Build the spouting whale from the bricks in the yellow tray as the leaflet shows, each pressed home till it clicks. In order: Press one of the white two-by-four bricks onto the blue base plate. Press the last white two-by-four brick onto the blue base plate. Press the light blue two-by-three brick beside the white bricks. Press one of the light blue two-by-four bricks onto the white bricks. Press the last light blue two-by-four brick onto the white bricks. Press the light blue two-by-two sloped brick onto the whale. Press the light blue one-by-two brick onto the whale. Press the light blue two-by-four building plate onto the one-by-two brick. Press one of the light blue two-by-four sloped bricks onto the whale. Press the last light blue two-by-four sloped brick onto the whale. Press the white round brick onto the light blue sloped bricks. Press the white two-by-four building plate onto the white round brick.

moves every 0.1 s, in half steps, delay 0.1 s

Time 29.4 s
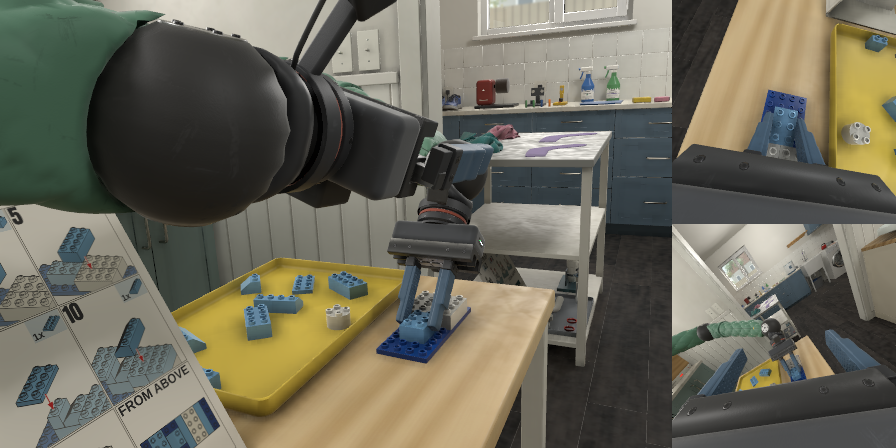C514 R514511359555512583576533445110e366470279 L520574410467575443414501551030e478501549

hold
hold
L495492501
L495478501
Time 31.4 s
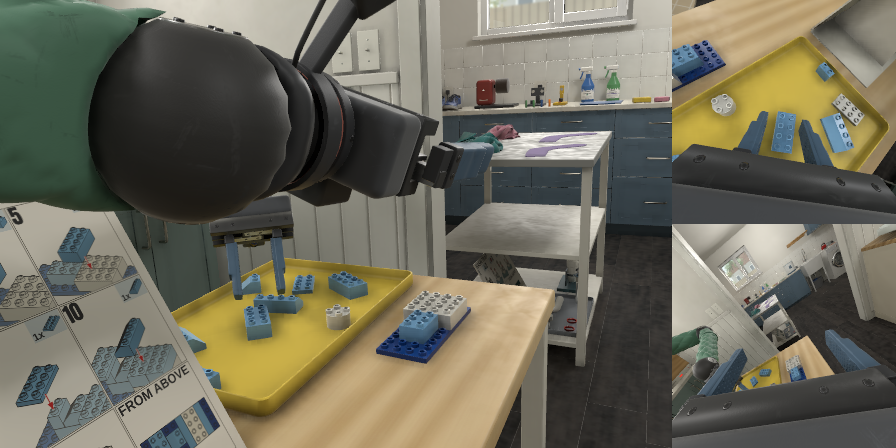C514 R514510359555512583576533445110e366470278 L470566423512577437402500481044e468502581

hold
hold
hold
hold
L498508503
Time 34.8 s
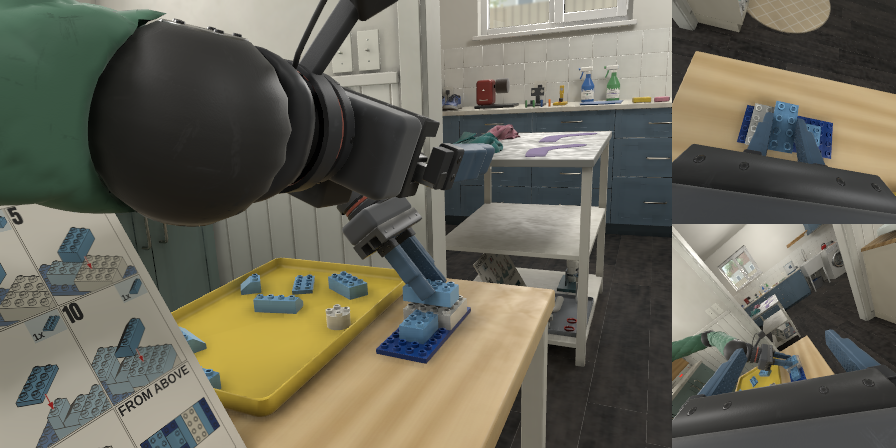C514 R514510359555512583576533445110e366470278 L527567419555577467448500414030e471512561

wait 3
L497500501
L497504501
hold
L498502503
hold
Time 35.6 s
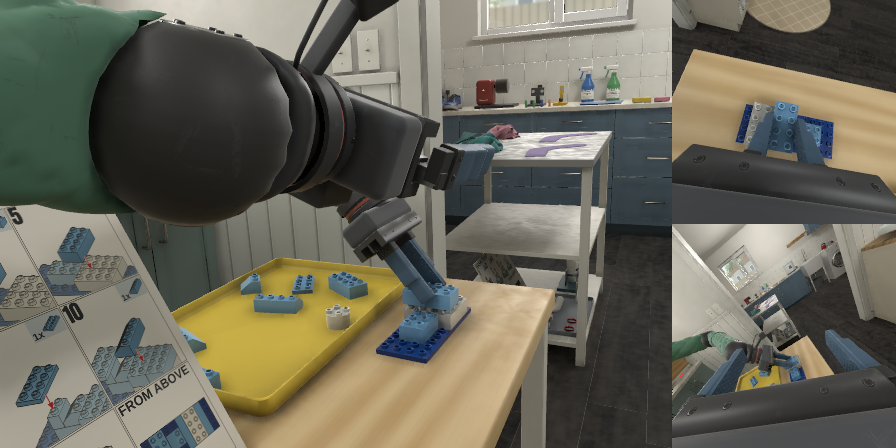C514 R514510359555512583576533445110e366470278 L527568419555577467448500414030e471513561

L498504503
L499512502
L499522502502500501500
L499532502502500504500
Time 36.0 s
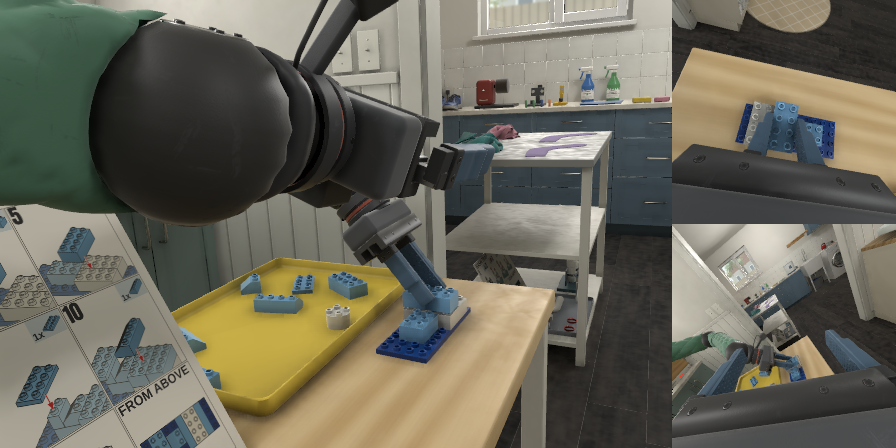C514 R514510359555512583576533445110e366470278 L527569419555577467448500414030e471513561

L499542502503500506500
L499538502
hold
hold
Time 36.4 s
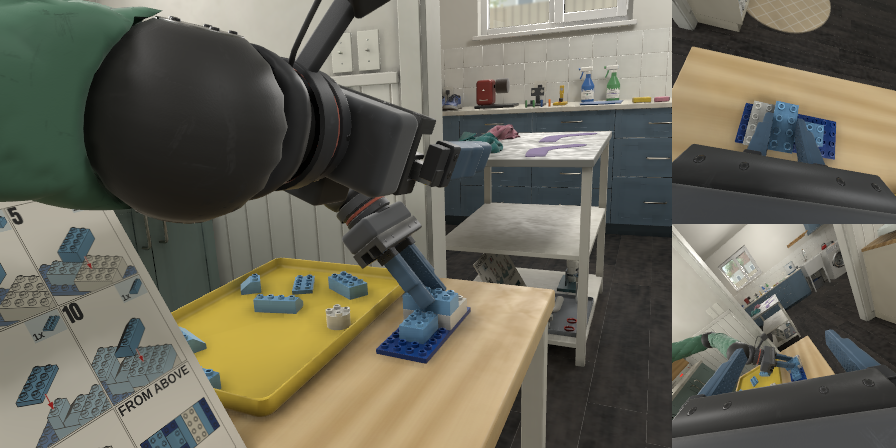C514 R513510359555512583576533445110e366470279 L527569419555576467448500414031e471514560

L499538502505500508500
hold
hold
L499520502502500504500
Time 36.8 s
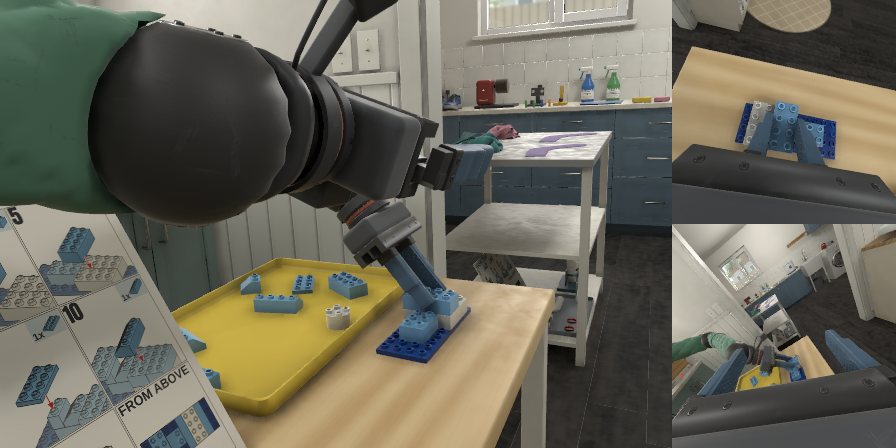C514 R514511359555512583576533445110e367470279 L527570419555577467449500414031e471514560

L499504502500500500513e503498495
L499500502
hold
hold
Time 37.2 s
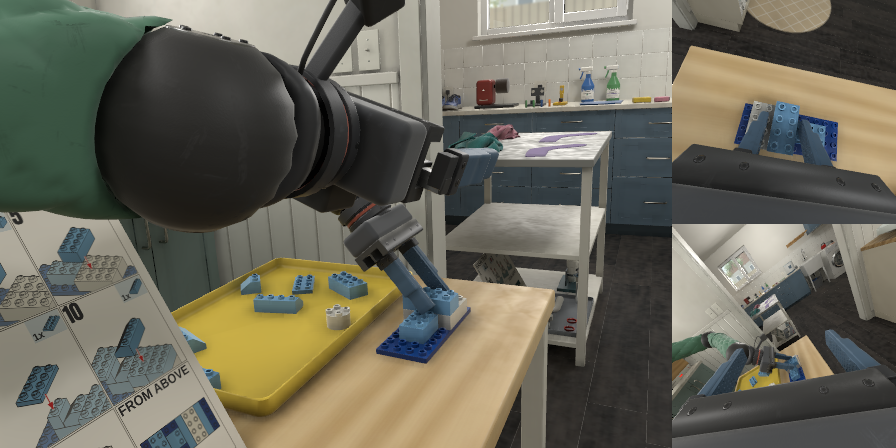C514 R514511359555512583576533444110e366470279 L527571419555577467449500414044e471514561

L492488505
L494474506
L492462509500498500500
L478460529500486500500
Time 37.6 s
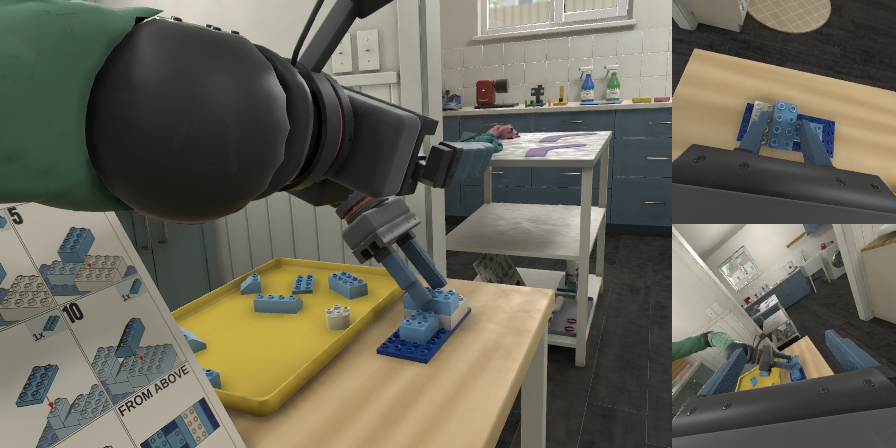C514 R514510359555512583576533444110e365470278 L527567420555577467449500414044e471513561

L460466553500472500534
L449476570498454499500e486520515
L447488571498440499500e487530499
L450498566500434500500e488538481
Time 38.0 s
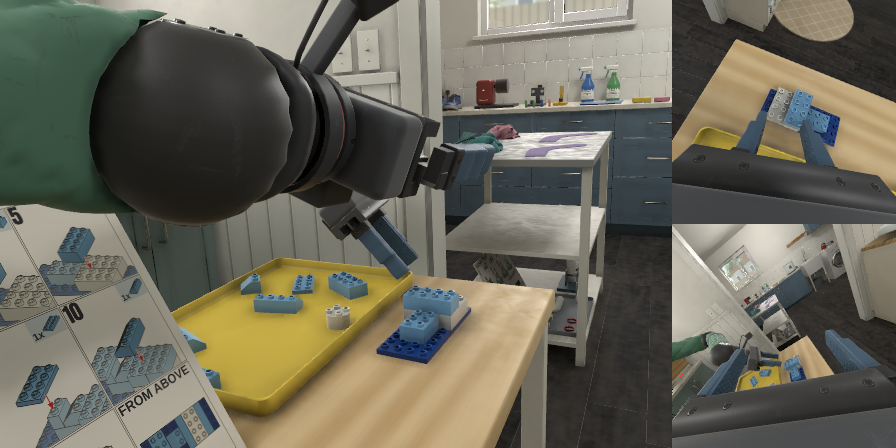C514 R514510359555512583576533444110e366470278 L518561431562576481471499404058e469513566

L454504563500434500500e499520474
L452506562501434498500e517482471
L454508563503434499500e529454471
L456510560502442501500e528450472
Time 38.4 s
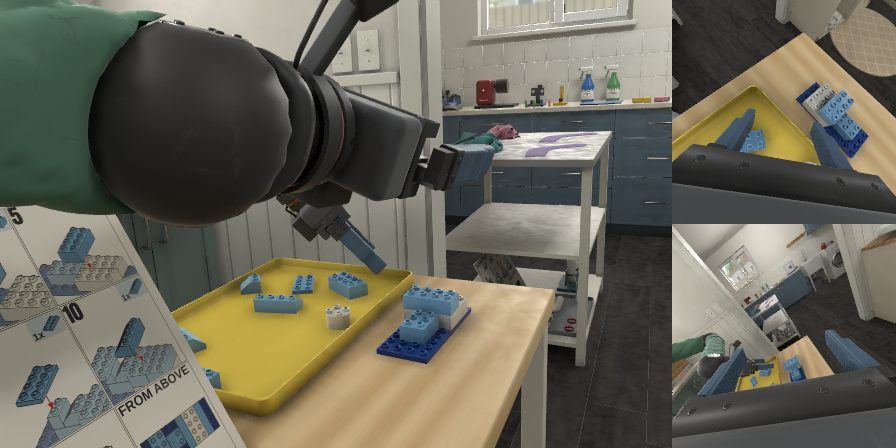C514 R514510359555512583576533445110e366470278 L509562443564576510517499401078e469516564

L459512555502450501500e524458479
L468514542500464500500e518466485
L477516531500476500500e515472483
L488510516502488501500e508486486
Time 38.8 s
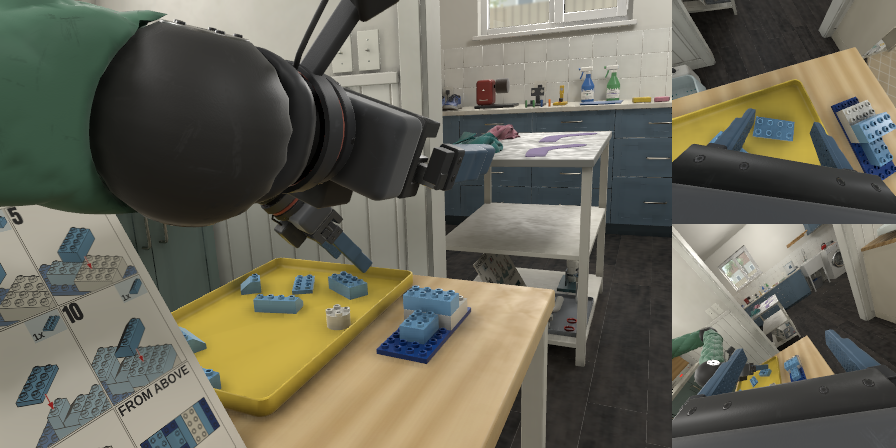C514 R514510359555512583576533445110e366470278 L501566453558576530547499412078e474506562

Le505494487
hold
L498498503
L498500503
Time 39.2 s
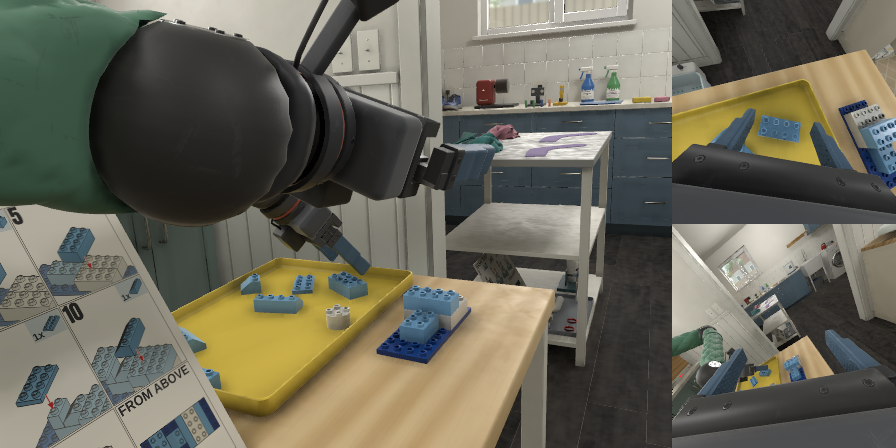C514 R514510359555512583576533445110e366470278 L501567454556576532550500413078e475504561

L498508503500498500500e503500490
L497516505500496500500e506494485
L497524505e510482483
L498526503e512474479
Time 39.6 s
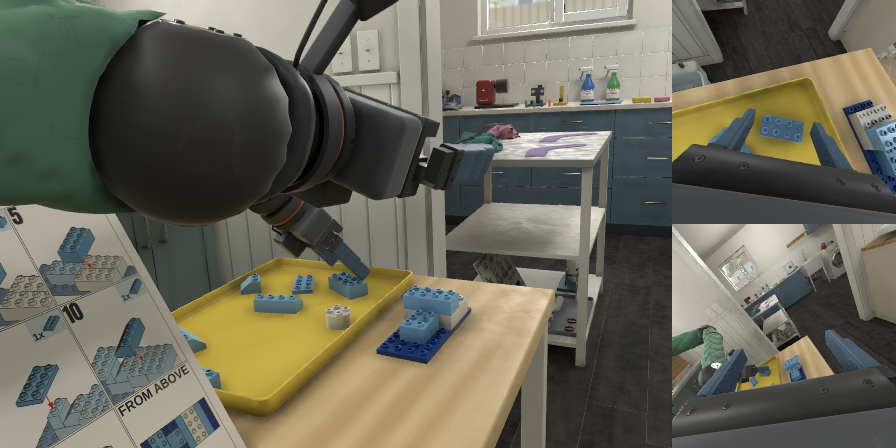C514 R514510359555512583576533445110e366470278 L500569455556576533551500414078e475503560

L497524501e513474478
L497518501e509484480
L499508502e508484486
L498502503500500500460e508482486
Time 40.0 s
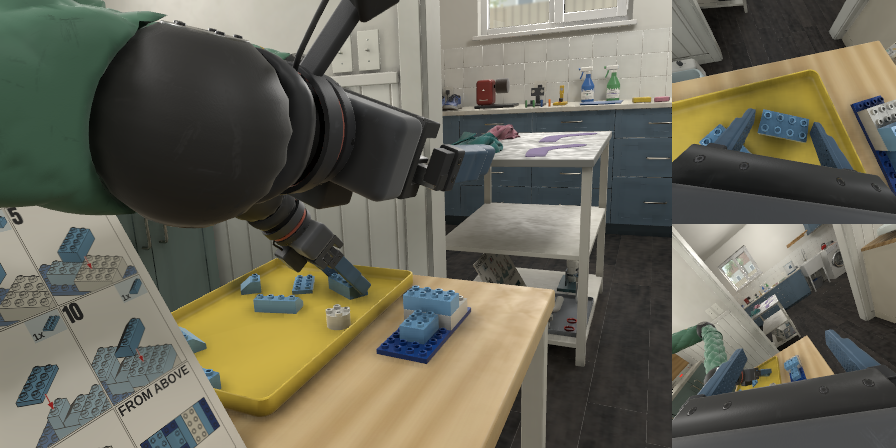C514 R514511359555512583576533445110e366470278 L500574454556576533551500414078e478498557

L498500503500500500460e506488485
L499498502498500499460
L499498502500500500460
L497498501500500500490
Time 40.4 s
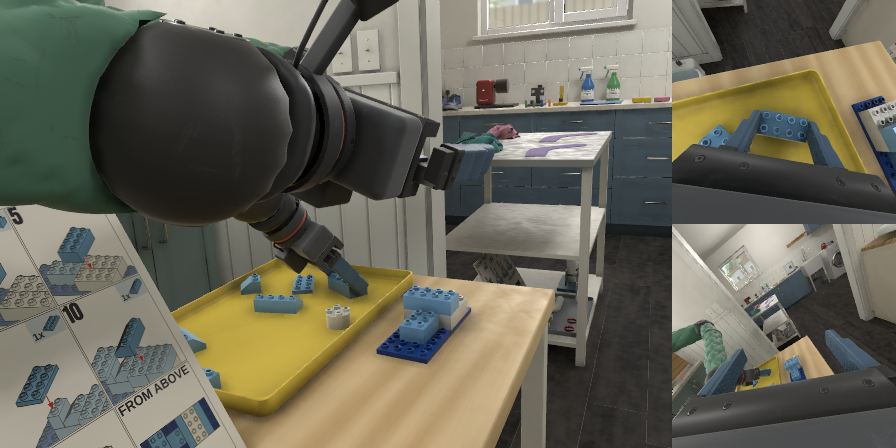C514 R514510359555512583576533445110e366470278 L500575455556576533551500414063e479494556

L497498501500500500490
L499494502500500500490
L499480502e509474489
L500462500e516448481
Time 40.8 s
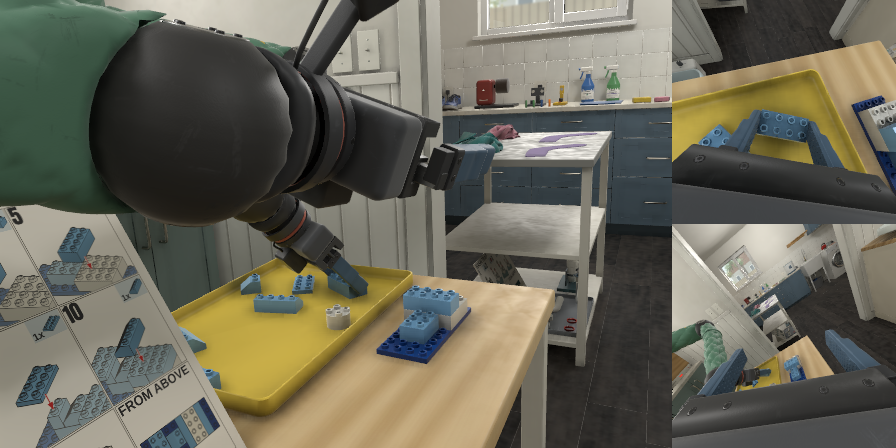C514 R514511359555512583576533445110e366470278 L500574455556576534551500414063e479495556

L514442488500494500500e518444473
L532436473499486502500e514466464
L558440453499474502500e519456428
L574454437500464500500e520460396
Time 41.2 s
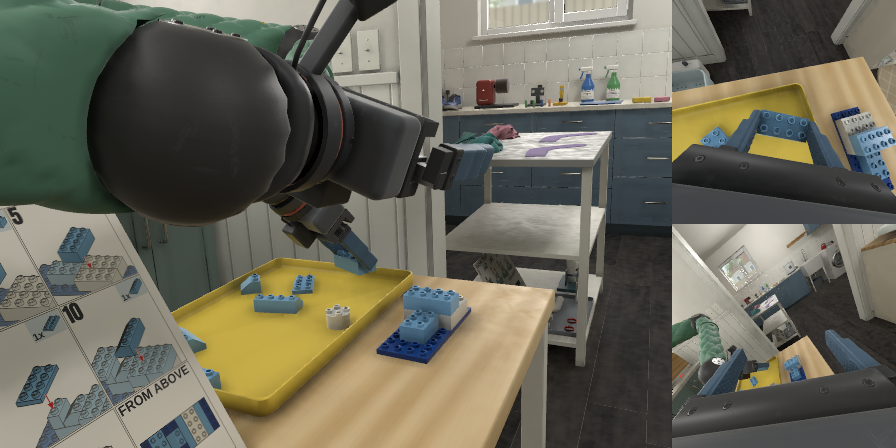C514 R514510359555512583576533444110e366470278 L505563450553576537557500418063e482484552

L584468429501458498500e513488380
L583482426500454500500e506498376
L574496437498462499500e502492378
L561504448499472497500e496500396
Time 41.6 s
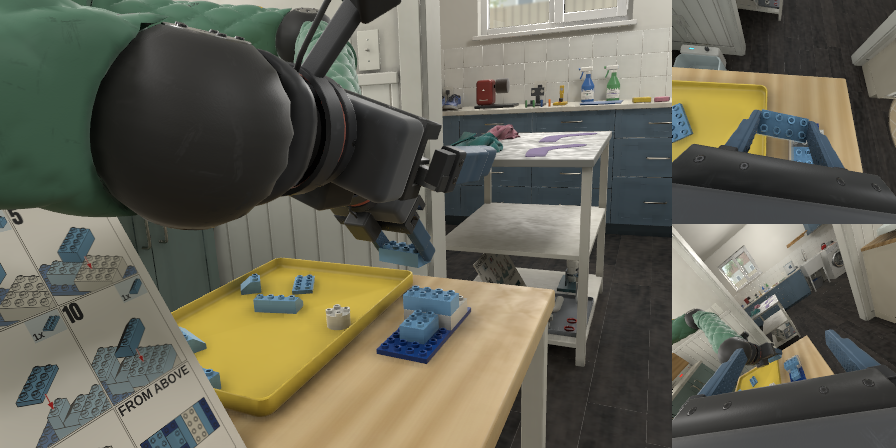C514 R514511359555512583576533445110e366470278 L523558435539576552579501439062e485479530

L540514468499482497500e492518426
L522518483498490499500
L508512495498496499500
hold
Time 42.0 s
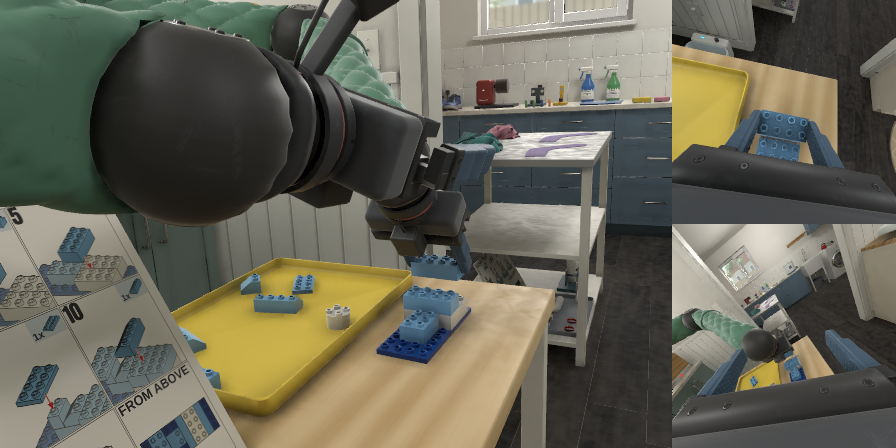C514 R514510359555512583576533445110e366470278 L531561429533576556586500449063e484479516

hold
L498498503
hold
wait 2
L500498504
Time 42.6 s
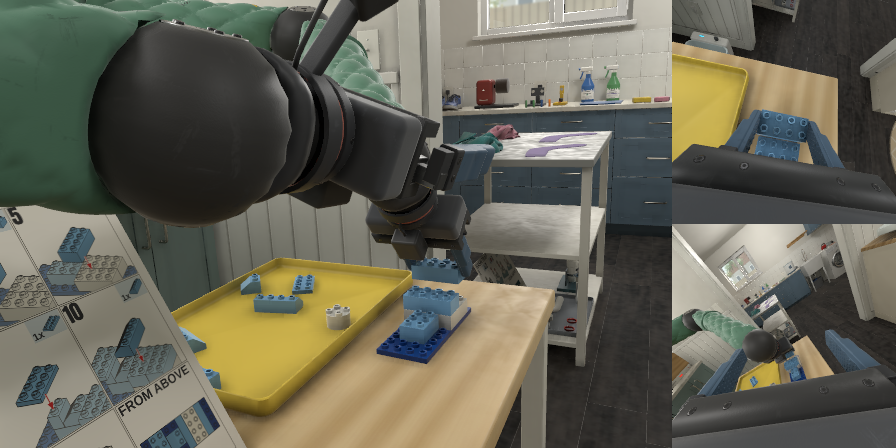C514 R514511359555512583576533445110e366470278 L530562429533576556586500449063e484480516

hold
hold
L496496502
hold
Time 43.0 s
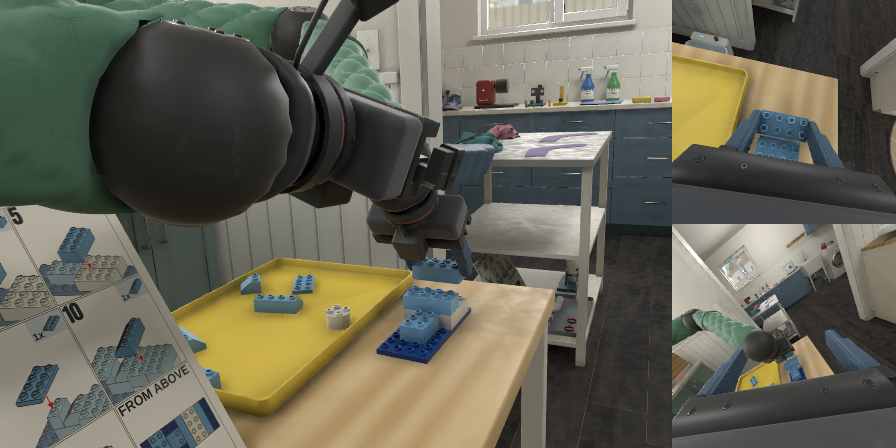C514 R514510359555512583576533445110e366470278 L531562429533576556586500449063e484480516

hold
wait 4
L500512500
L501526498500502500500
L498528499
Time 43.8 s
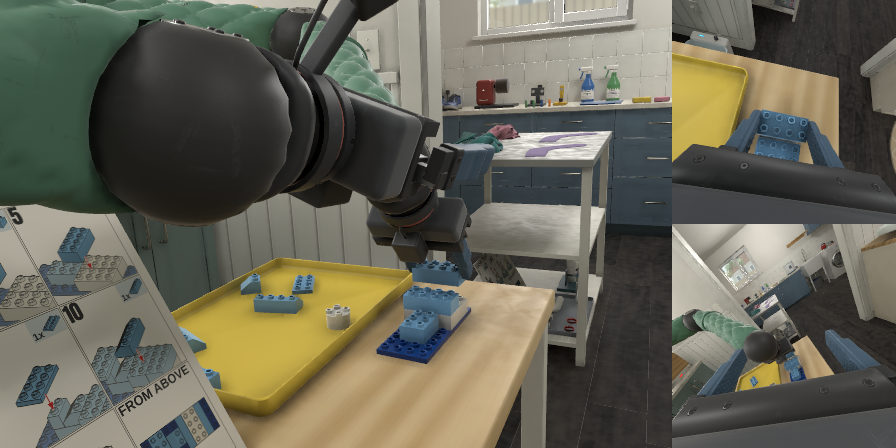C514 R514510359555512583576533445110e366470278 L531564429533576556586500449063e484480516

L498516499
L497508501
hold
L496502502
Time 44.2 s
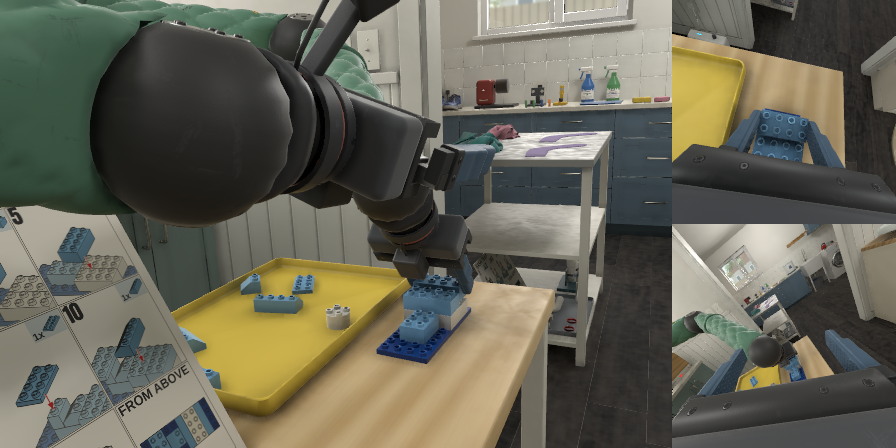C514 R514511359555512583576533445110e366470278 L531568428534576556586500448063e483483514

L497502501
L499512502497500501500
L499522502
L498532503496500502500
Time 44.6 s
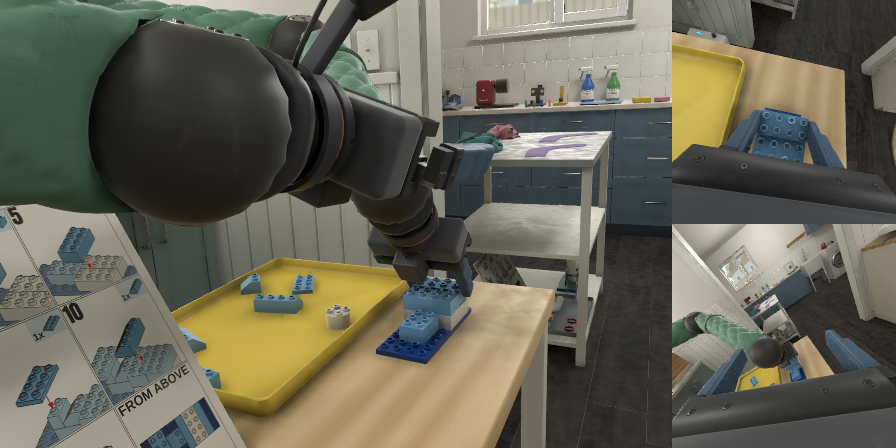C514 R514510359555512583576533445110e366470278 L531569428534576555586500448063e483484514

L498540503494500503500
L498538503
hold
hold
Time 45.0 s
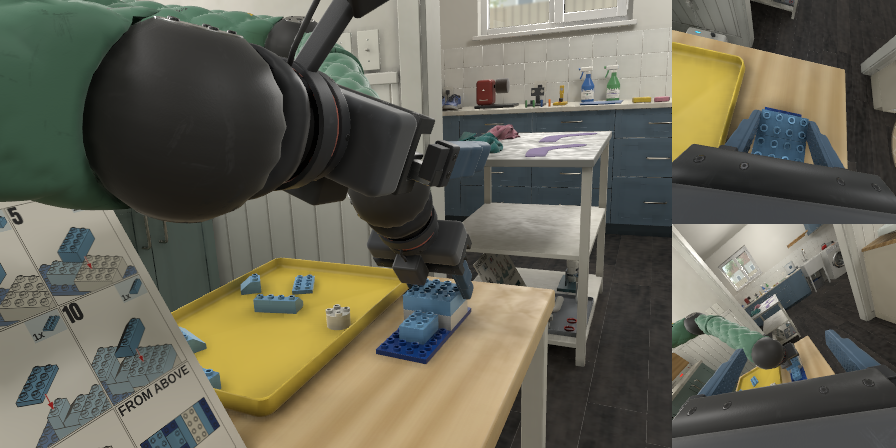C514 R513510359555512583576533445110e366470279 L531570428534576555586499448063e483485513

hold
L498520503496500502500
L498504503500500500513
L498500503
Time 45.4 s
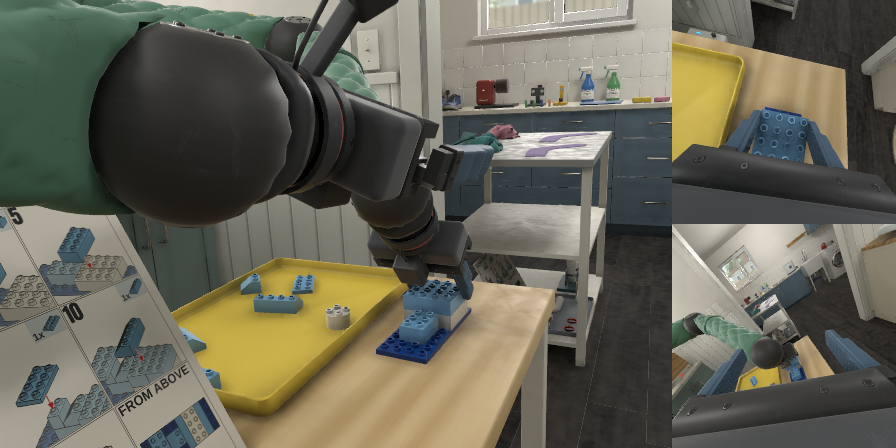C514 R514511359555512583576533445110e367470279 L531570428534576556586500448063e483485513

hold
hold
L492486505
L494474506
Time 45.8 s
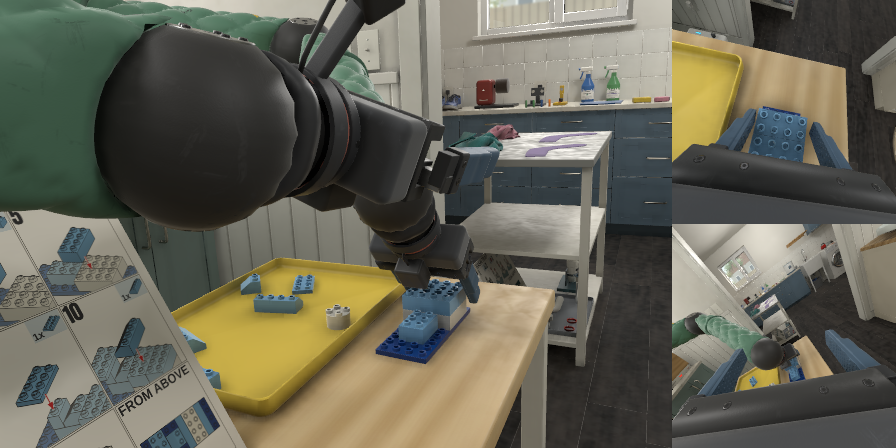C514 R514511359555512583576533444110e366470278 L531570428534576556586500448076e483485514

L491462507
L467456520500506500500
L438460535500514500468
L411468552500526500500
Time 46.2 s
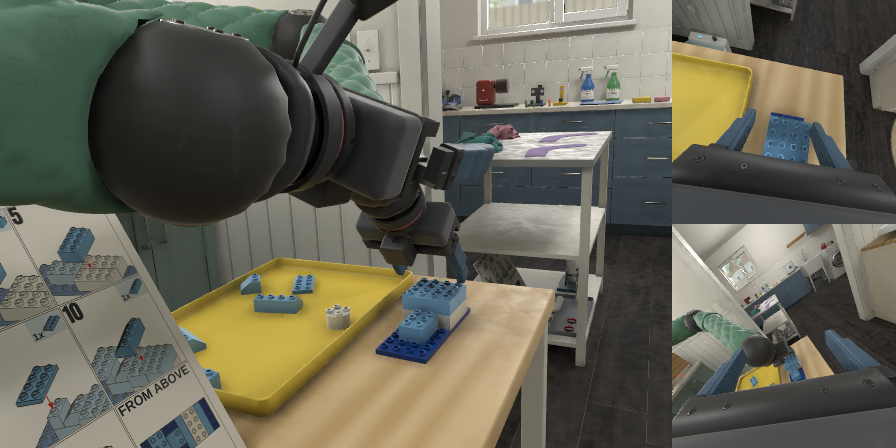C514 R514511359555512583576533445110e366470278 L526563431536576554584500446076e484481518

L396480559500536500500e505472575
L389490562500542500500
L386494560501548503500
L385502562501550503500
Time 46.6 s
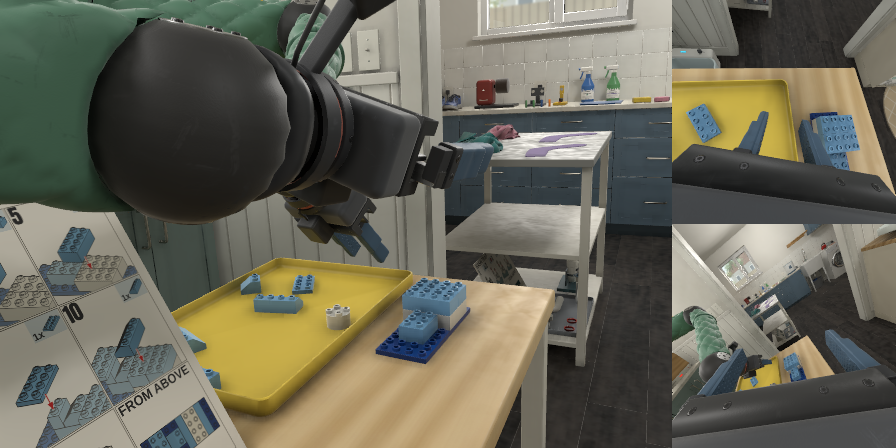C514 R514510359555512583576533444110e365470278 L505560442549576542566499425044e485474535

L387506561500550500500e493484570
L387512561500550500500e491488562
L388516560502546501500e492492553
L399520554501538503500e491504543
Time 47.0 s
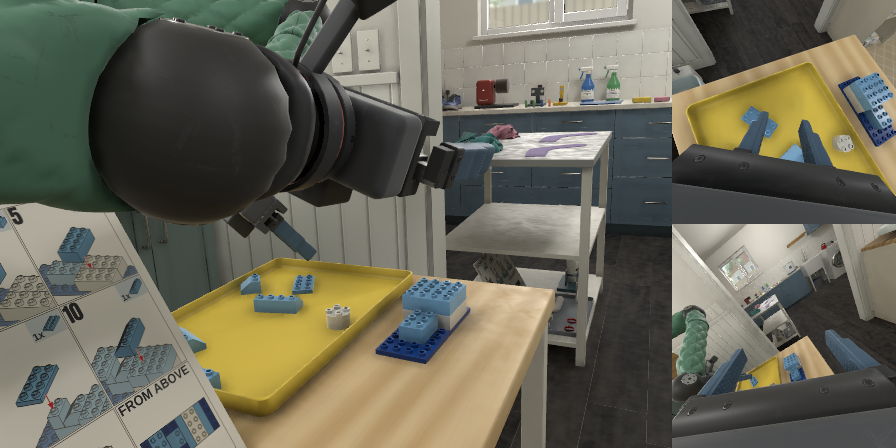C514 R514510359555512583576533445110e366470278 L481561455561576522535499406044e484470551

L419520543501528503500e493508528
L441522533502518501500e495514516
L466520519500510500500e498514508
L485512510e499508502
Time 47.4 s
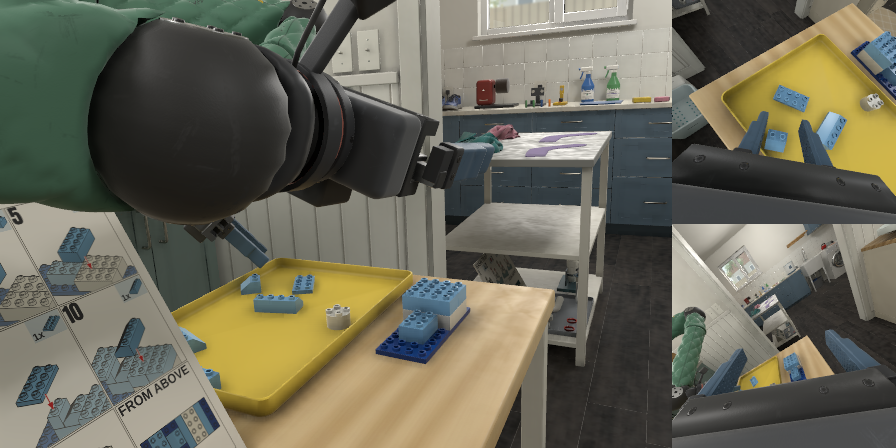C514 R514510359555512583576533445110e366470278 L466566463564576511517500402044e482471558

L494504506e499504497
hold
hold
L497506501
L496516500500502500500
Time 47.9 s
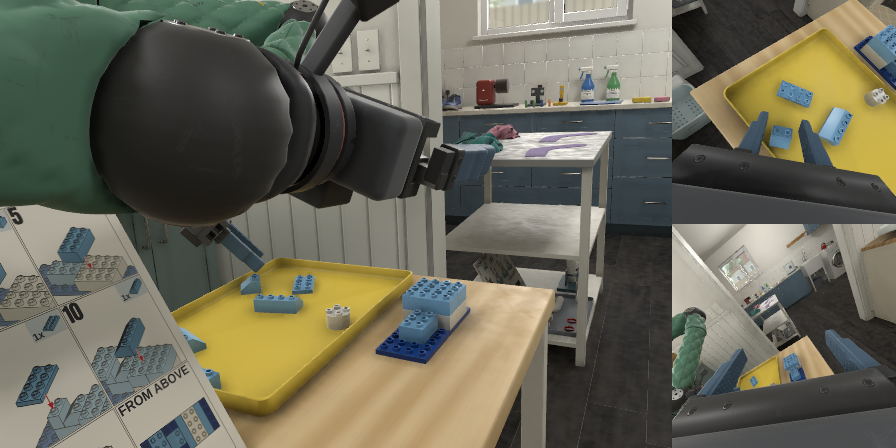C514 R514510359555512583576533445110e366470278 L465567463564576511516500401044e482472559

L496526500
L497528501
L497526501
L499518502
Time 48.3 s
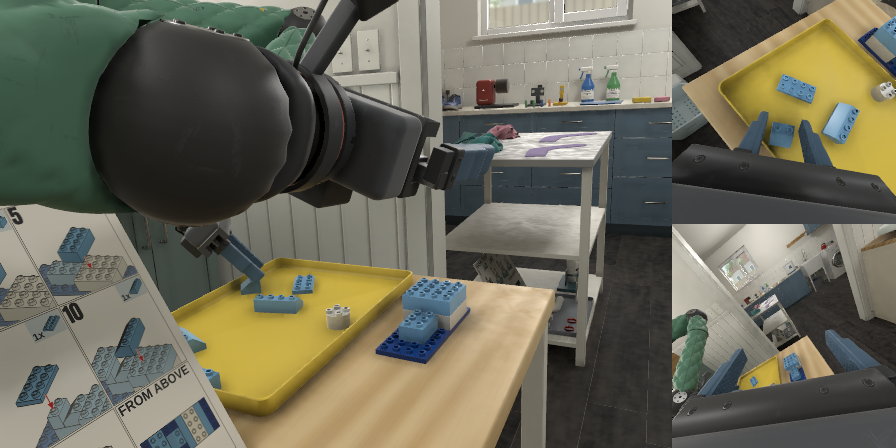C514 R514510359555512583576533445110e366470278 L465572463564577510516500401044e482476558

L498510503
L498504503
hold
hold
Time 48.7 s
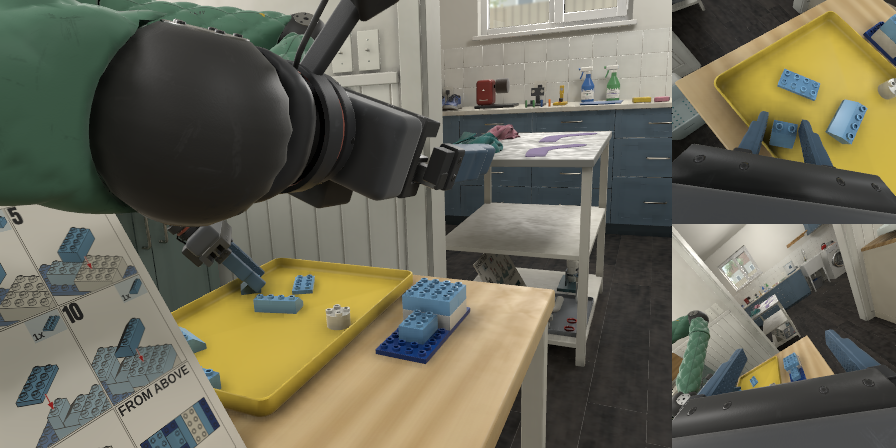C514 R514510359555512583576533445110e366470278 L465575463564576510516500401044e482478558

L499498502500500500460
L499498502500500500460
L497498501500500500460
L497498501500500500490e502496492
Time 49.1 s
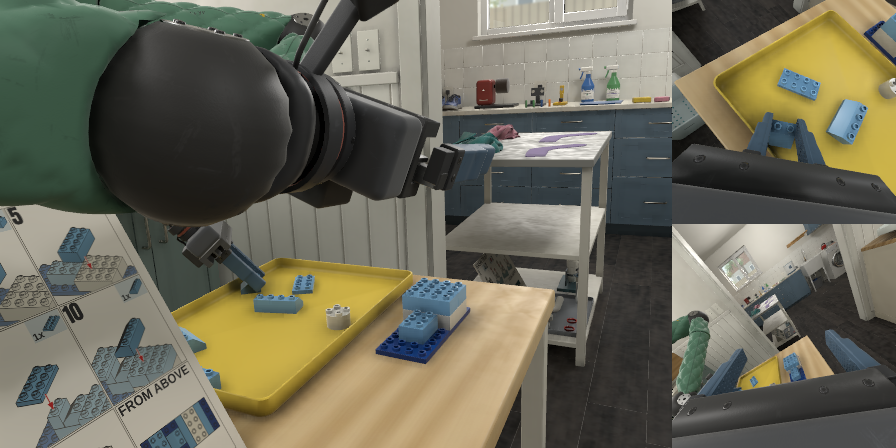C514 R514510359555512583576533445110e366470278 L465575463564577510516500401031e482478558

L499496502500500500490
L508488498500500500490
L515484495
L518492492
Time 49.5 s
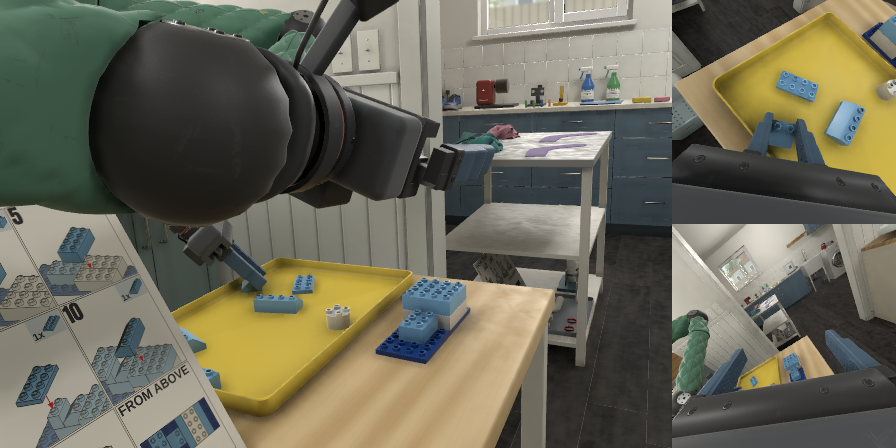C514 R514510359555512583576533445110e366470278 L466574462563577510516500401031e482477557

L517504491
L510508494
L503506499498500499500
hold
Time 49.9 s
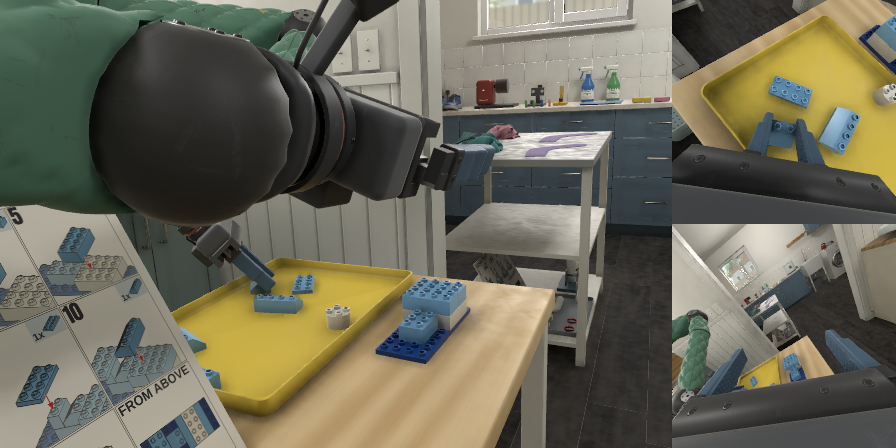C514 R514511359555512583576533445110e366470278 L469575461563577510516500401031e482477557

hold
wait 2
L499498502500500500510
hold
hold
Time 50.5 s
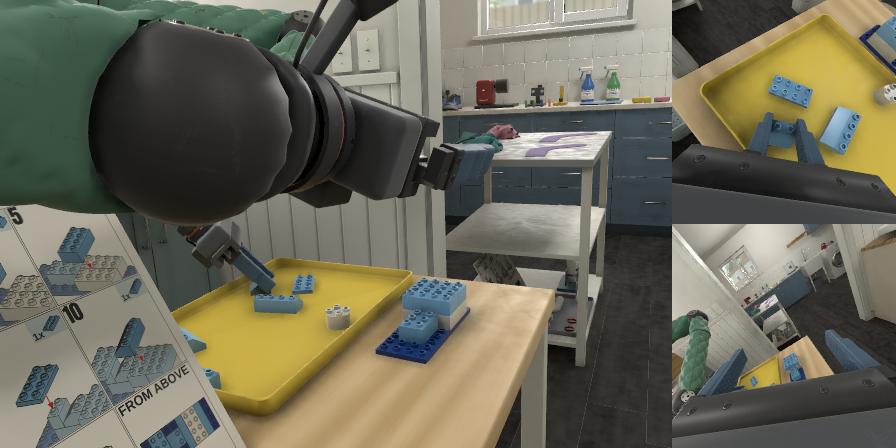C514 R514510359555512583576533445110e366470278 L469575461564577510516500401031e482477557

hold
L499488502
L499472502e503480499
L496462502500500504500e501472505
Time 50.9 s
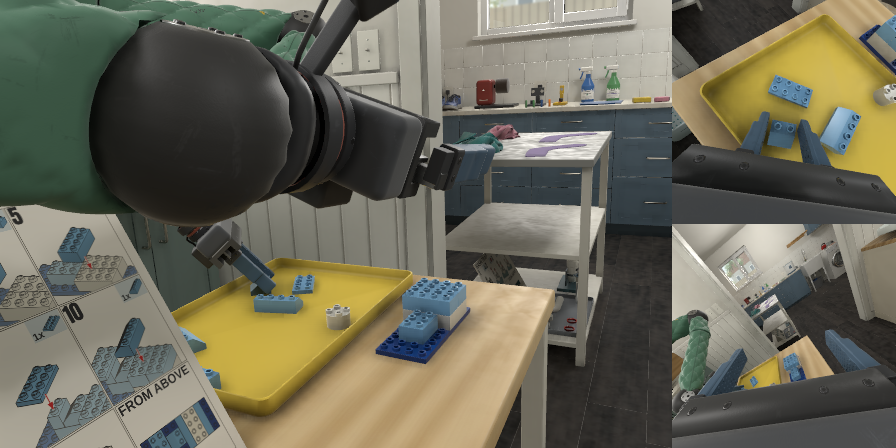C514 R514511359555512583576533445110e366470278 L469575461564577510516500401041e482477557

L493462500498500515500e498472520
L488472500496500523500e494478529
L487486502495500525500
L488492500496500523505
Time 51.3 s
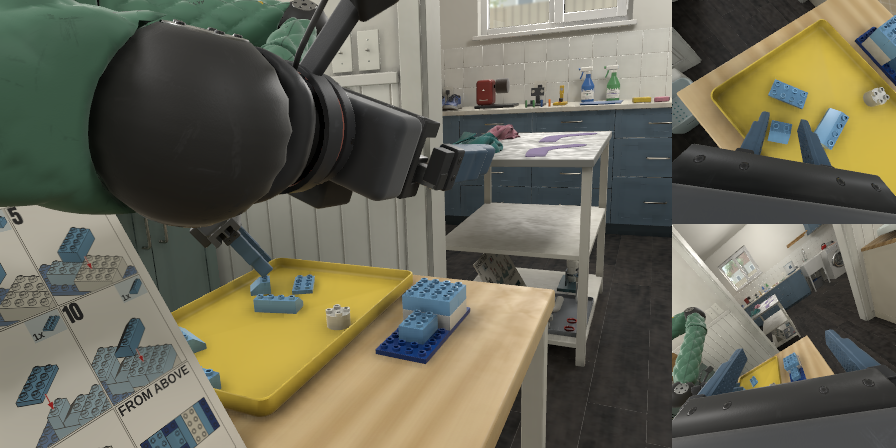C514 R514511359555512583576533445110e366470278 L468568461556582509516500401041e481471561

L491496499497500517500
L493498500498500511500
hold
hold
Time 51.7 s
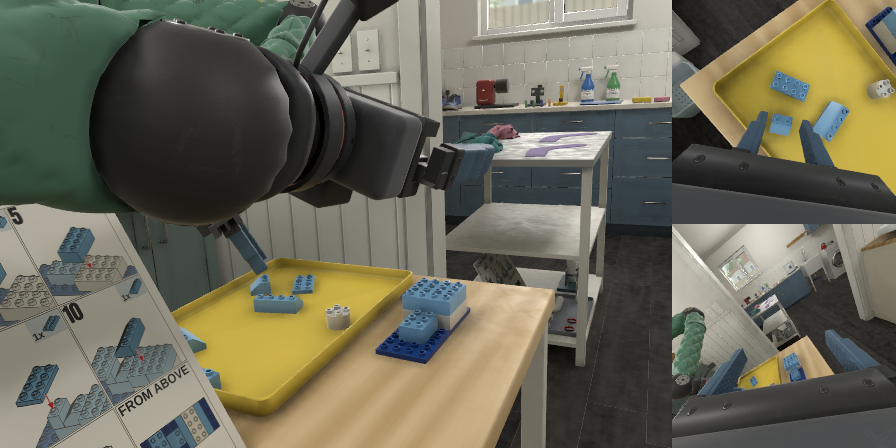C514 R514510359555512583576533445110e366470278 L466567460545589507516500401046e480470565

hold
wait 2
L499508502
L501518503500502500500
L501528503
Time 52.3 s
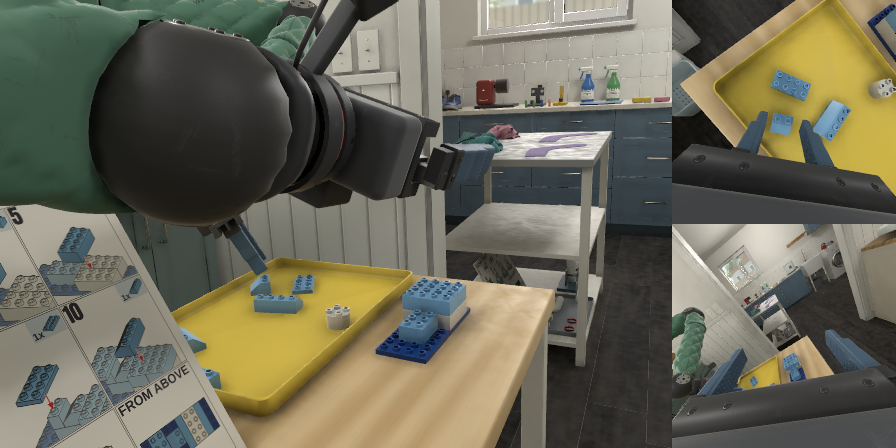C514 R514510359555512583576533445110e366470278 L466568460545589507516500401046e480471566

L498534503e501522491
L498528503e502516489
L499512502500500500460
L497502501500500500460
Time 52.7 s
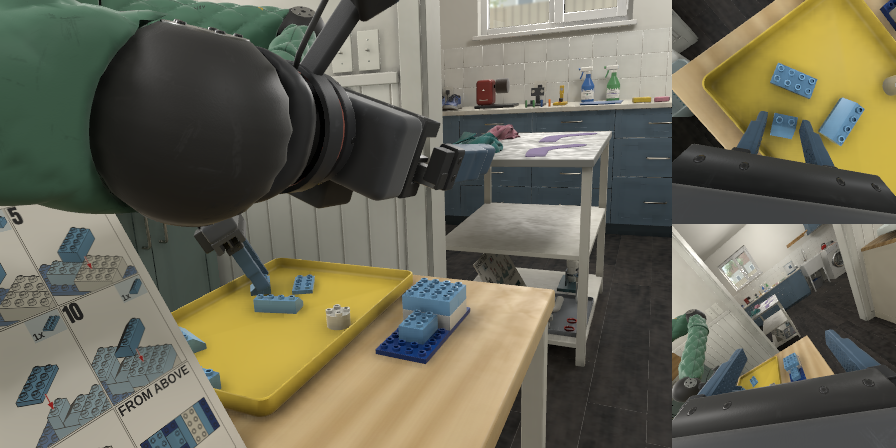C514 R514511359555512583576533445110e366470278 L467575461545589507515500401046e480474565

L497498501500500500460
L499498502498500499469
L499494502
L498478503500500500500
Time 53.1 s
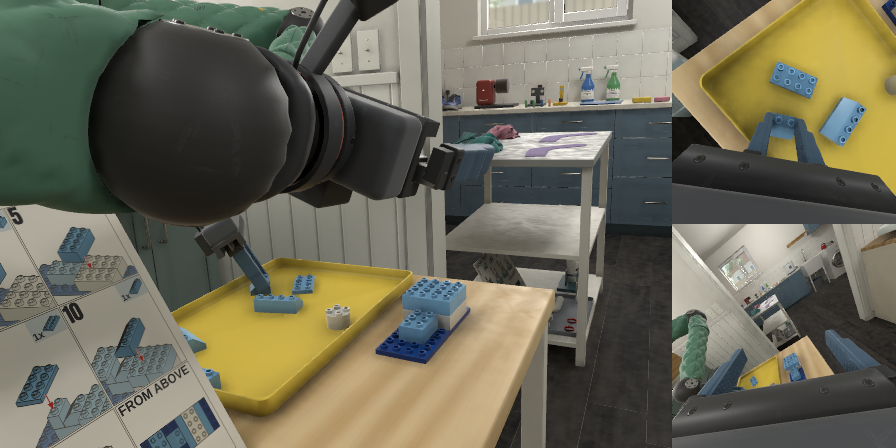C514 R514510359555512583576533445110e366470278 L467575460545589507515500401031e480475565

L503460499
L522448483500494500500e506468485
L545444464500486500500e511466465
L569448441500474500500e516478442
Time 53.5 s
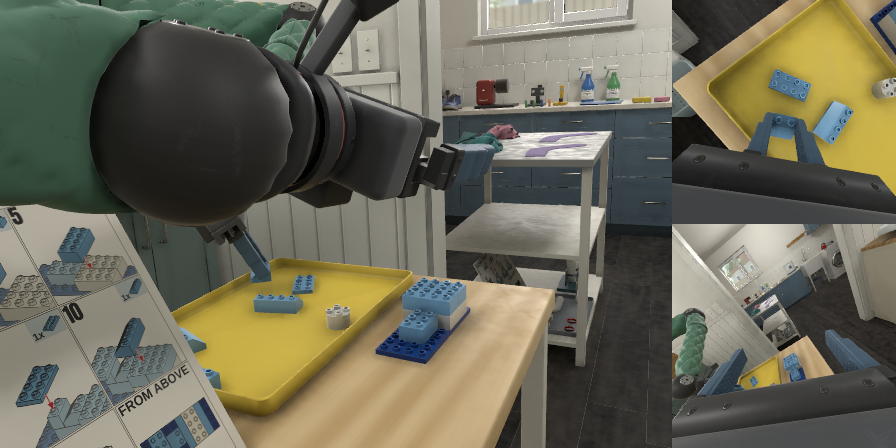C514 R514510359555512583576533445110e366470278 L468569459545589507516500401031e481471565

L586460428500464500500e517498429
L597470422500456500500e517504412
L596478424500450500500
L595482421499448497500
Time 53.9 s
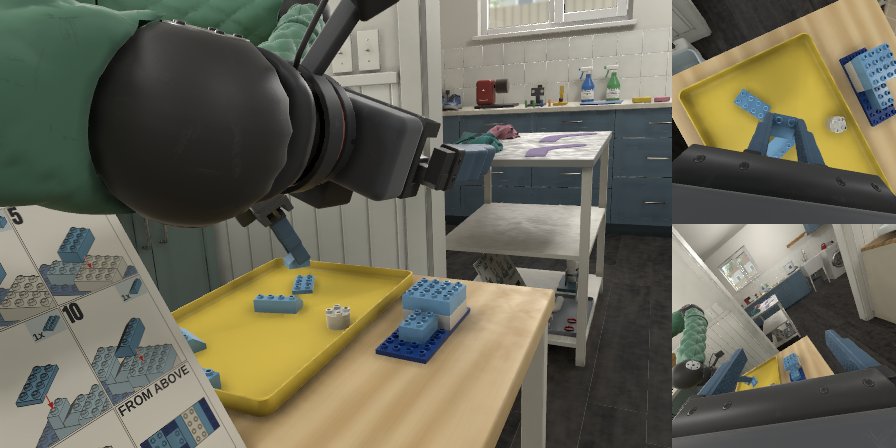C514 R514511359555512583576533445110e366470278 L485560445541589518540500408031e484467551

L595488421499448497500
L594494423499450497500e503530393
L590498425498454499500e499530388
L580504431498464499500e495530395
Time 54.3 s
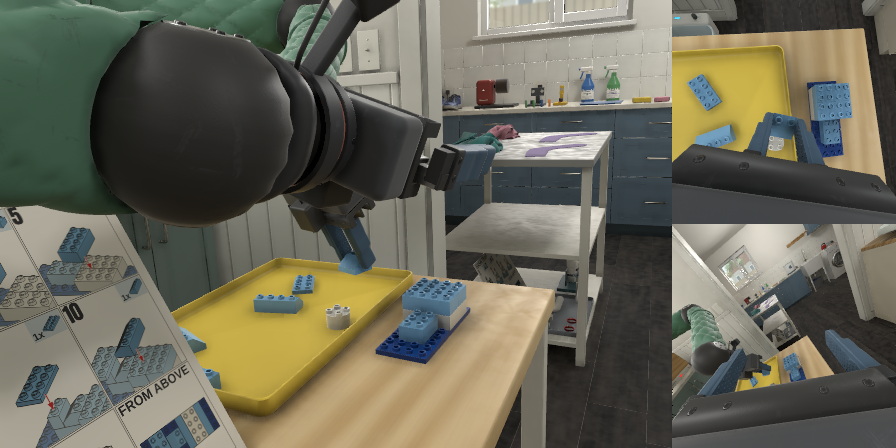C514 R514511359555512583576533445110e366470278 L506558428532589533571501430031e485472531

L567510445499472497500e492530407
L547516463499482497500e491528428
L526516480499490497500
L511510493
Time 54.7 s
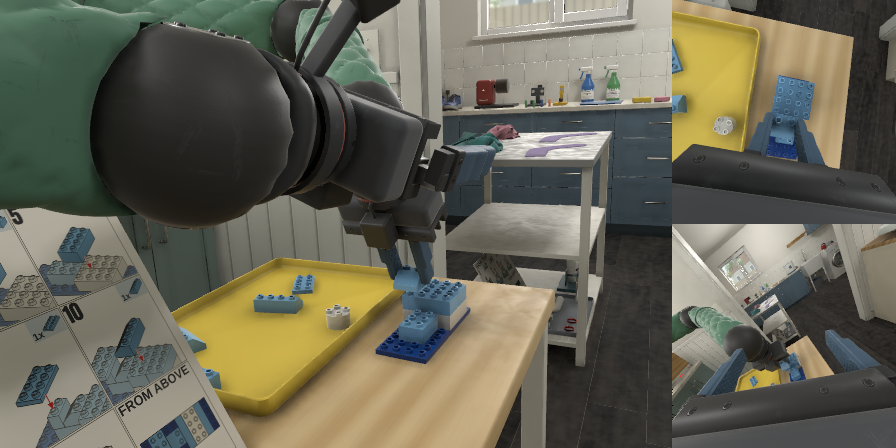C514 R514511359555512583576533445110e366470278 L520561415524589539585501447031e484476515

hold
hold
hold
hold
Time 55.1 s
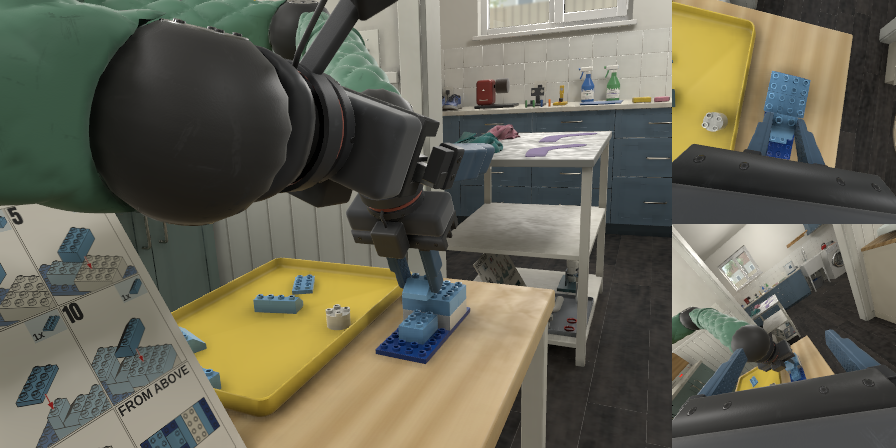C514 R514510359555512583576533444110e366470278 L522562414524589539586500448031e484477513

hold
hold
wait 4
L498514503
L498528503500498500500
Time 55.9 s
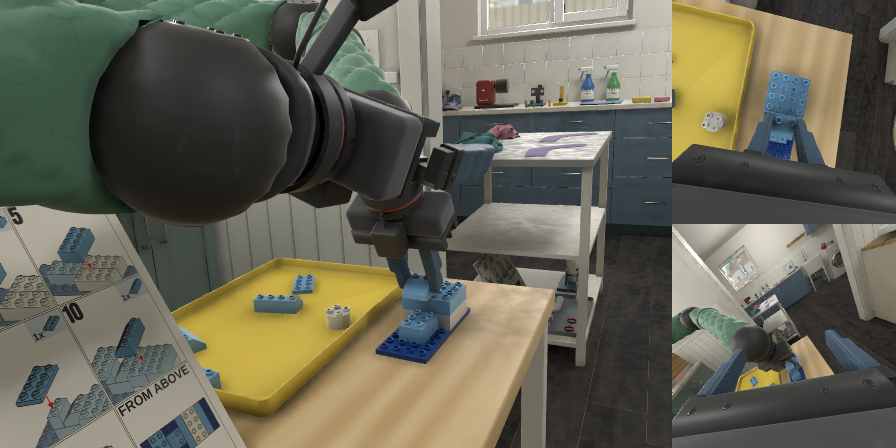C514 R514510359555512583576533445110e366470278 L522562414524589539586500448031e484477513

L498528503
L500516504
L499508506
L500504504
